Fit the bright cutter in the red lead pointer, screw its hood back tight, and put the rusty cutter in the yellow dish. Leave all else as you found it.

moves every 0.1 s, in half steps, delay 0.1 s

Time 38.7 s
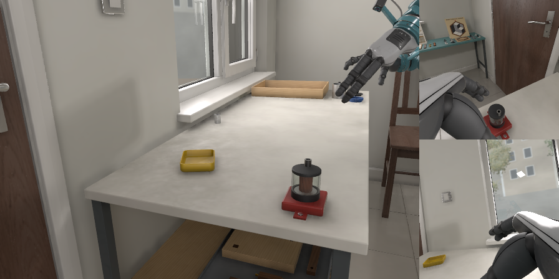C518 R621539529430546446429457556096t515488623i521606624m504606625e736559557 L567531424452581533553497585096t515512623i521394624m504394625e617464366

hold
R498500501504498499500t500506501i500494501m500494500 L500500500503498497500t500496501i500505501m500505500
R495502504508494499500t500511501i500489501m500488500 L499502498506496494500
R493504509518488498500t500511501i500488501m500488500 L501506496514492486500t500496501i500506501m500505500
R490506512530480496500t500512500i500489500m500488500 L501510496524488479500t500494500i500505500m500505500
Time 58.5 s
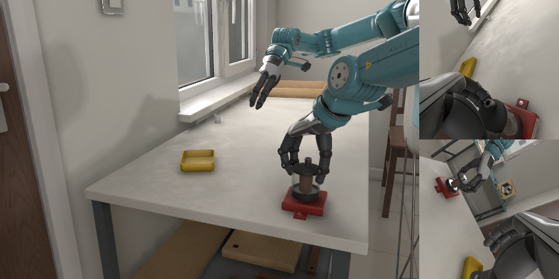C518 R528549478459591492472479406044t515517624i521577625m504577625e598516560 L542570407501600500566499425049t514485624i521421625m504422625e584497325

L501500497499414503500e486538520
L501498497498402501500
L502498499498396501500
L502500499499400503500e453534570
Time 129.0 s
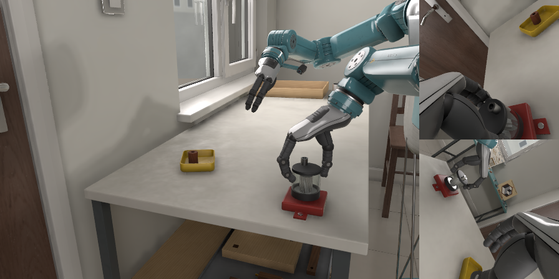C518 R525550475458590491473478406044t515517624i521576625m504577625e597523555 L542570407500600500600500499051t515487624i521420625m504421625e579509333

L500500500500598500500
L500500500500600500500t501472494i499519496m500513497
L502500499502588499500e512450479
L502500499501576497500t502473494
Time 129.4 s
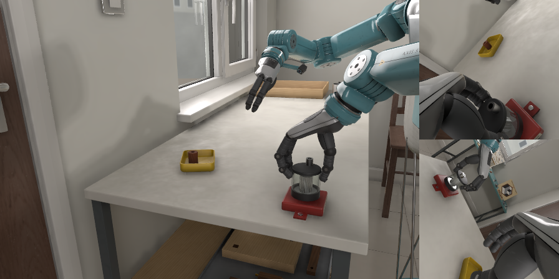C518 R525550475458590491473479406044t515517624i521576625m504577625e597523555 L542570407500600499576499435049t515485624i521421625m503422625e585500325

L500500500501568497500
L499498498502564499500
L499500498500562500500
L499500498500564500500e486510515
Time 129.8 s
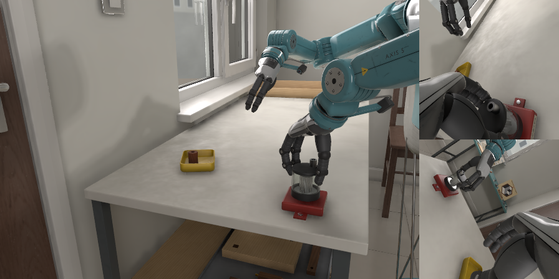C518 R525550475458590491473479406044t515517624i521576625m504577625e597523555 L542570407501600499536499407049t515485624i521421625m503422625e582495327

L499500498500574500500
L500500500500586500500
L500500500500598500500e462530554
L500500500500606500500
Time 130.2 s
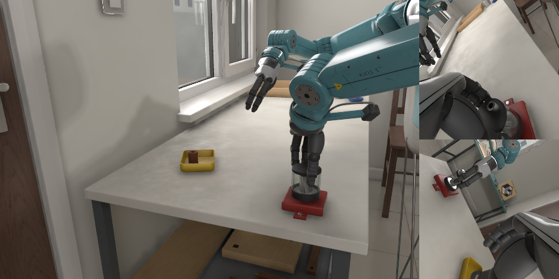C518 R525550475458590491473479406044t515517624i521576625m504577625e597523555 L542570407501600499479499402049t516485624i521421625m503422625e576501335

L500500500500608500500
L502500499500608500500e456506590
L502500499500610500500
L502500499500610500500e467496592
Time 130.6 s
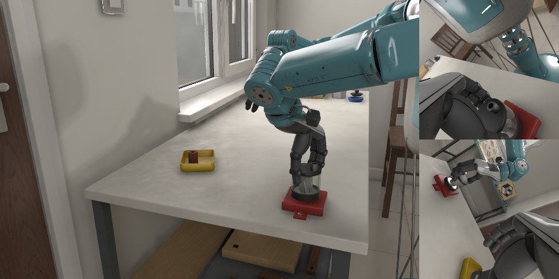C518 R525550475458590491473479406044t515517624i521576625m504577625e597523555 L542570407500600500415500448049t516486624i521421625m503422625e567503353

L502500499500610500500
L500500500500610500500
L500500500498610501500e490486561
L502500499498608501500
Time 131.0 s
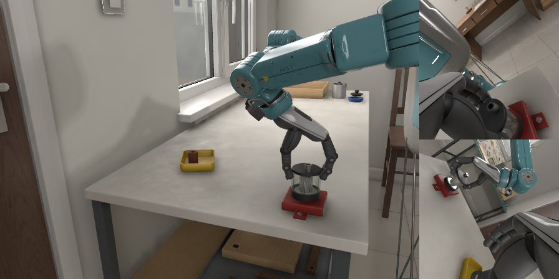C518 R525550475458590491473479406044t515517624i521576625m504577625e597523555 L542570407500600500404500527049t516486624i521421625m503422625e563502369

L500500500500598500500e496480529
L500500500500580500500t500472494i499518497m502512497
L500500500500552500500
L500500500500522500500
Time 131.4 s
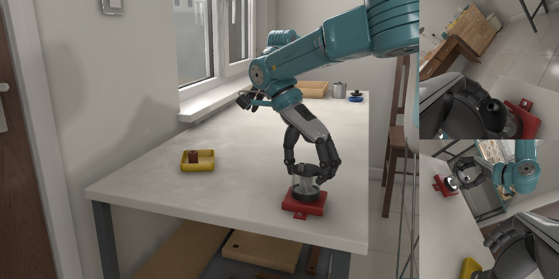C518 R525550475458590491473479406044t515517624i521576625m504577625e597523555 L542570407500600500441500580049t516486624i521421625m504423625e563499373

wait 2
Lt500478496i499514498m501509498
Lt500493500i500505500m500503500
Lt500501500i500499500m500499500
L500500500500496500500t500501500i500499500m500499500
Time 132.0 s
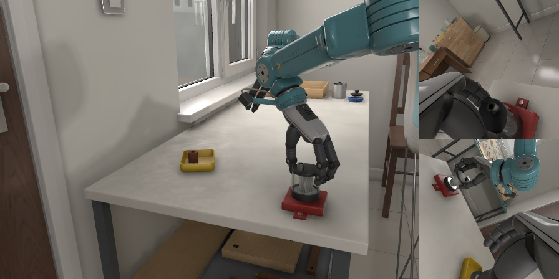C518 R525550475458590491473479406044t515517624i521576625m504577625e597523555 L542570407500600500445500583052t515488625i521420625m504421626e563498373

L501500502500488500500t500501500i500498500m500498500
L500502500500478500500t500502500i500498500m500498500
L500502500500454500500t500505500i500495500m500494500
L500500500500428500500i500494500e499510492
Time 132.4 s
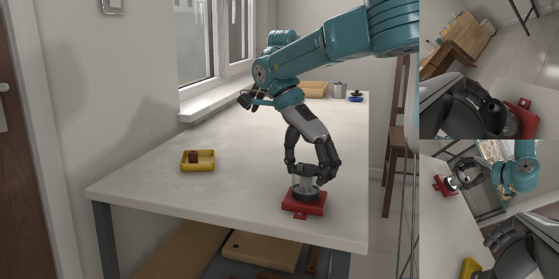C518 R525550475458590491473479406044t515517624i521576625m504577625e597523555 L542570407500600500430500571058t515490625i521417625m504418626e563500372

L500500500499408498500t500503500i500497500
L500498500500396500500t500501500
L499500498500392500500t500499500e510512443
L499500498500392500500
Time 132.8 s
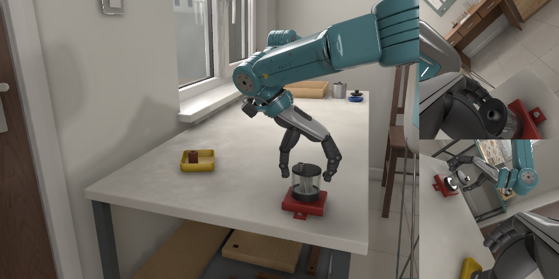C518 R525550475458590491474478406044t515517624i521576625m504577625e597523555 L542570407500600500400500505064t515493625i521414625m504414626e564503364

L500500500500392500500e522504418
L500500500500390500500
L499498498500390500500e538496406
L501498497502390499500
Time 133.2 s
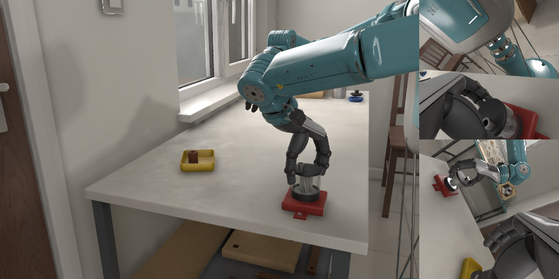C518 R525550475458590491474478406044t515517624i521576625m504577625e597523555 L542570407500600498429499430063t515492625i521414625m504414626e570503346

L500498500503392501500e549484412
L500500500501394502500
L500498500501408502500e536462447
L503498501503426501500
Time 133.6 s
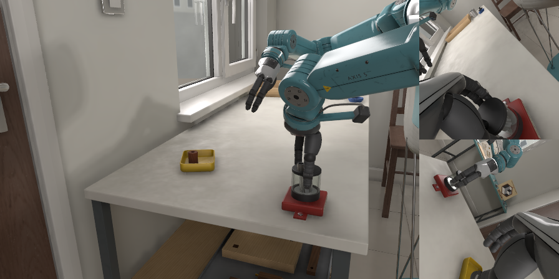C518 R525550475458590491474478406044t515517624i521576625m504577625e597523555 L542570407500600498497498400063t515492625i521414625m504414626e579498331

L503500501503434501500e512454485
L503502501500438500500
L503498501502442499500e509482490
L504498501502446499500e517524481
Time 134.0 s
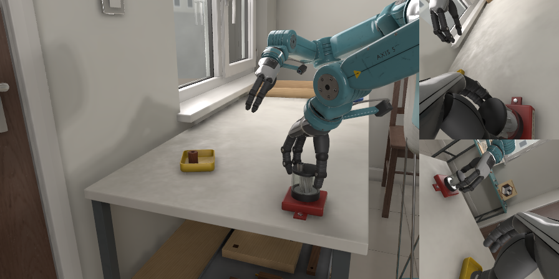C518 R525550476458590491473478406044t515517624i521576625m504577625e597523555 L542570407500600499542499409063t515492625i521414625m504414626e582490328

L502500499500444500500e519552481
L500502500499430498500e515570488
L497502499500410500500
L495500498499408503500
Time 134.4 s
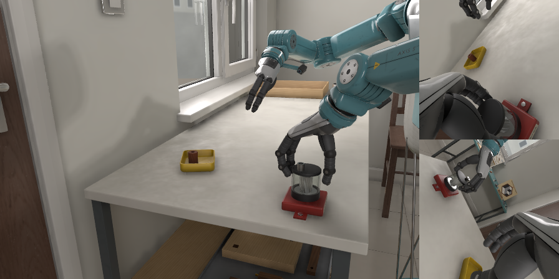C518 R525550475458591491473479406044t515517624i521576625m504577625e597524555 L543571407502600499582498443063t515492625i521414625m504414626e584503326

L496496501499424503500
L501498502501452502500
L500500500501478502500
hold
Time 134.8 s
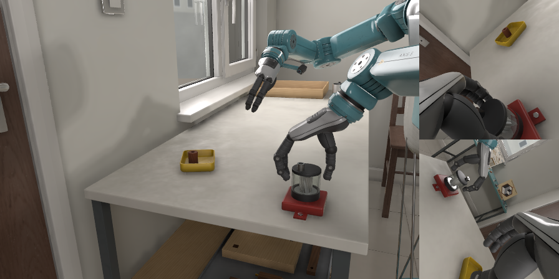C518 R525550475458590491473479406044t515517624i521576625m504577625e597523555 L542570407500600500598500479063t515492625i521414625m504414626e581508330

hold
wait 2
L500502500499502498500t500497500i500503500m500504500
Lt500496500i500505500m500505500
L501502502500502500500t500496500i500505500m500505500
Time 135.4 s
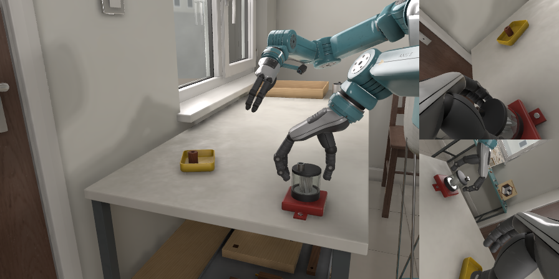C518 R525550475458590491473479406044t515517624i521576625m504577625e597523555 L542570407501600500598499478060t515491625i521415625m504416626e581508330

L503500501500504500500t500496500i500505500m500506500
L502500499500512500500t500496500i500505500m500506500
L500500500500522500500t500496500i499500500m500501499
L502500499500546500500t500495500i500503500m500502499
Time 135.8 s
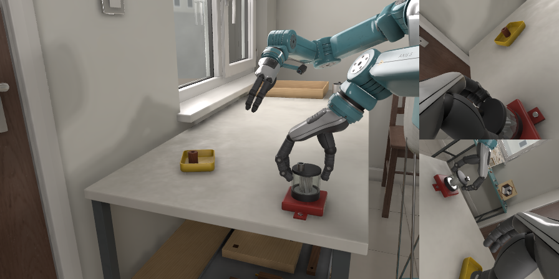C518 R525550475458590491473479406044t515517624i521576625m504577625e597523555 L542570407500600500596499472052t515488625i521420625m504421626e582507329

L502500499500570500500t501484498i500510499m501506498
L502500499500576500500t501475495i500518497m501511497e510456481
L500500500502574499500t501474494i499519496
L500500500501570497500t502473494i499520496m500513497
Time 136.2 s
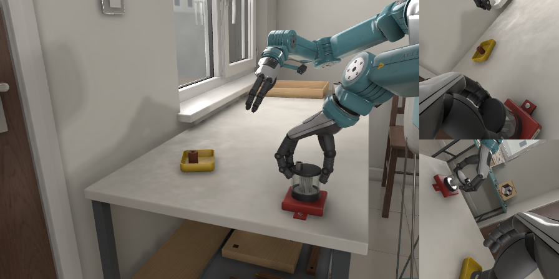C518 R525550475458590491473479406044t515517624i521576625m504577625e597524555 L543571407501600499571499430050t515485624i521420625m504420625e584499325

L500500500500566500500
L500498500501564502500
L499498498500562500500e486496515
L499500498500566500500
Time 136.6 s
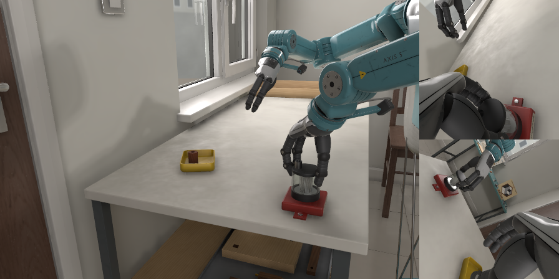C518 R525550475458590491473479406044t515517624i521576625m504577625e597523555 L543571407501600499530499405049t516485624i521421625m503421625e582496328

L500500500500578500500
L500498500502590499500
L500498500502600499500e456524562
L501498502502606499500
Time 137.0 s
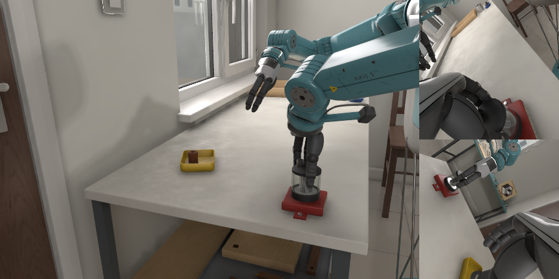C518 R525550475458591491473479406044t515517624i521576625m504577625e597523555 L542571407501600499471499404049t516485624i521421625m503421625e575502336

L501498502500602500500t500473494m501512498
L503498501500590500500e464504577
L503498501500570500500
L503498501500552500500
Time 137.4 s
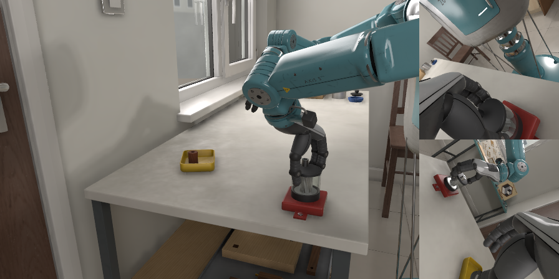C518 R525550475458590491473479406044t515517624i521576625m504577625e597523555 L542571407500600500416500446049t516486624i521421625m503422626e568504352

L502498499500544500500t498472494i500518497
L502498499500540500500
L502498499500532500500
L502500499499522498500
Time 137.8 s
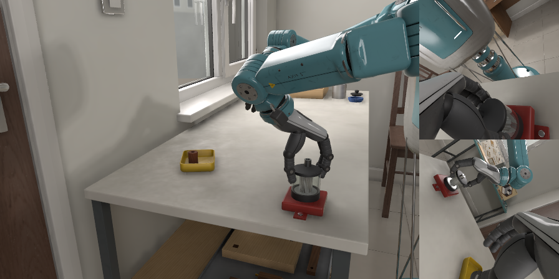C518 R525550475458590491473479406044t515517624i521576625m504577625e597523555 L542571407500600500404500474049t517486625i521421625m503423626e566504358

L502498499497516499500e495492517
L502498499498514501500t496471493m501510497
L502498499500516500500
L501498497500516500500
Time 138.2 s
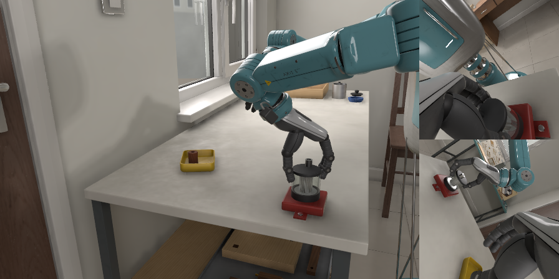C518 R525550475458590491473479406044t515517624i521576625m504577625e597523555 L542571407500600499401500485049t518486625i521421625m503423626e565503361

L500500500500498500500
Lt492472494
hold
hold
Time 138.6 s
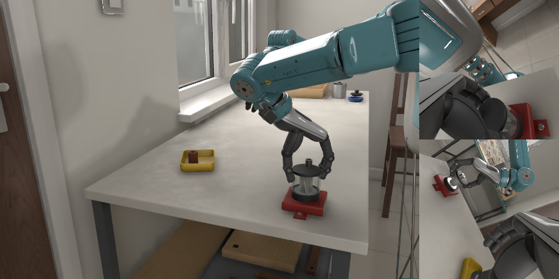C518 R525550475458590491473479406044t515517624i521576625m504577625e597523555 L542571407500600500401500484049t518486625i521421625m503423625e565504360

hold
L502498499500512500500t492472493m502509498
L502498499500524500500
L502498499500532500500
L501498497500538500500t490472493i501519497
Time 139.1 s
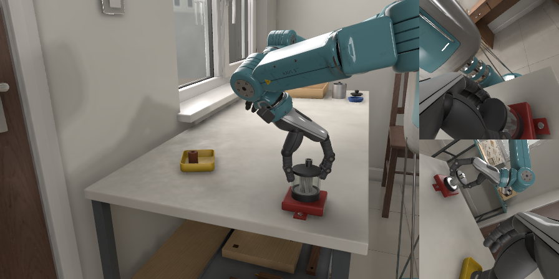C518 R525550475458591491473479406044t515517624i521576625m504577625e597523555 L542571407500600500400500493048t519486624i520421625m503423625e564504363

L500500500500498500500
Lt487472493
L501500497
hold
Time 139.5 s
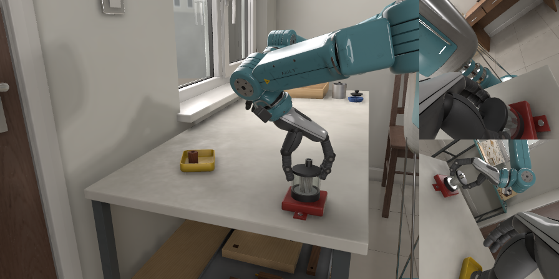C518 R525550475458590491474479406044t515517624i521576625m504577625e597523555 L542571407500600500400500493048t517485624i521421625m504423626e565504362

hold
L502500499500510500500
L502500499500516500500
L502500499500518500500t489472493
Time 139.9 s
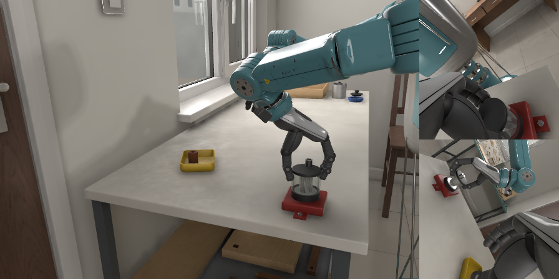C518 R525550475458590491473479406044t515517624i521576625m504577625e597523555 L542571407500600500400500496048t517485624i521421625m504423626e564504363

L502500499500518500500
L500500500500498500500
hold
Lt487472493
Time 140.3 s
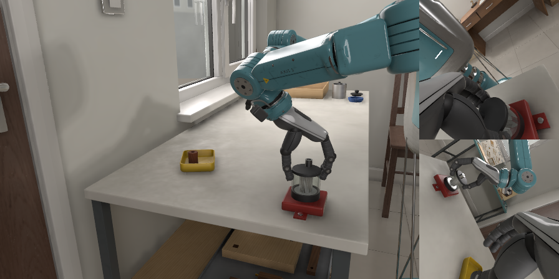C518 R525550475458590491473479406044t515517624i521576625m504577625e597523555 L542571407500600500400500496048t517485624i520421625m504423626e565505363

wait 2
Lt494478495i501516497m501507498
Lt496491499i501506500m501503500
Lt500501500i500499500m500499500
Lt499501500i500499500
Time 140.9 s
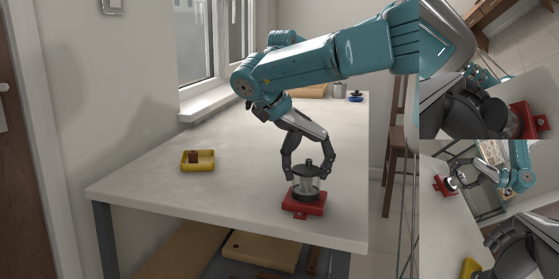C518 R525550475458590491473479406044t515517624i521576625m504577625e597523555 L542571408500600500400500497051t518487625i521420626m504423626e565505363

Lt499501500i500498500m500498500
L500498500t499502500i500498500m500498500
L500492500t499505500i500495500m500494500
L500482500t498509500i500490500m500489500
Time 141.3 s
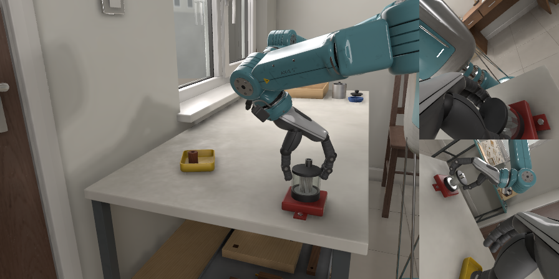C518 R525550475458590491473479406044t515517624i521576625m504577625e597523555 L542570407500600500400500498057t517490625i521416626m504419626e564504363

L500464500t499512500i500486500m500485500
L499448498t499510500m501488500
L499440490501494504500i500496499m501493499e503462473
L499438479503486509500
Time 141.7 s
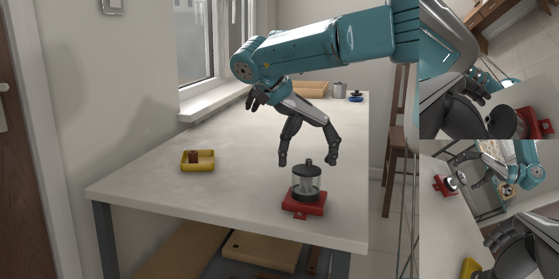C518 R525550475458590491474478406044t515517624i521576625m504577625e597523555 L542560407498600501400498497084t515502625i521403626m504404626e565499360

L498444460505474515500
L498452446509464520500
L497456437511458524500
L497458437511456526500
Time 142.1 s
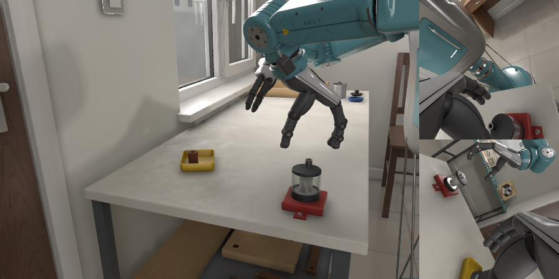C518 R525550475458590491474478406044t515517624i521576625m504577625e597523555 L541549396483598504405484472084t515503625i521404625m504403625e572492340

L497460439511456526500e567476408
L497464444511460524500
L498474458506470517500
L497484473503482509500
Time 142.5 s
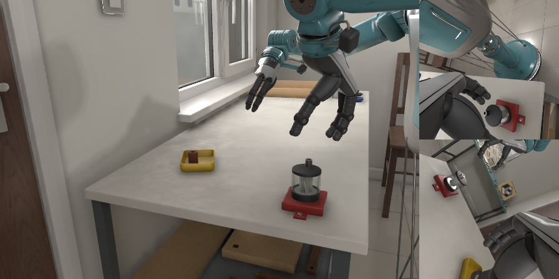C518 R525550475458590491474478406044t515517624i521576625m504577625e597523555 L540541385465593503421472445084t515503625i521404625m504403625e586489324

L498492488502492506500
hold
hold
hold
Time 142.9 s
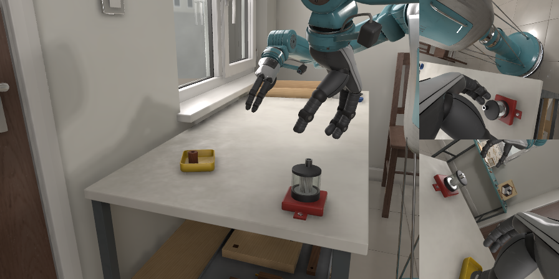C518 R525550475458590491473479406044t515517624i521576625m504577625e597523555 L540540383462592503424471442084t515503625i521404625m504403625e588489322

hold
hold
hold
hold
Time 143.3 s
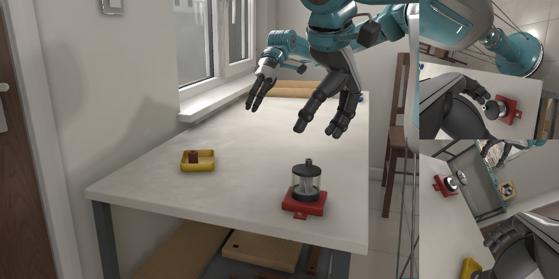C518 R525550475458590491473479406044t515517624i521576625m504577625e597523555 L540540383462593503424471442084t515503625i521404625m504403625e587489322

hold
hold
hold
hold
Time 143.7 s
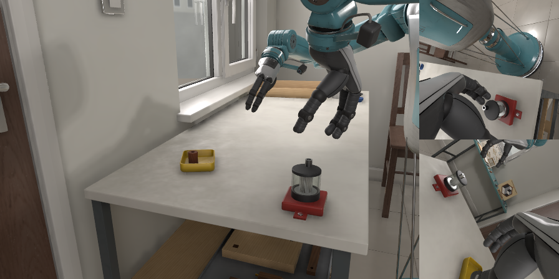C518 R525550475458590491473479406044t515517624i521576625m504577625e597523555 L540540383462593503424471442084t515503625i521404625m504403625e587489322

done
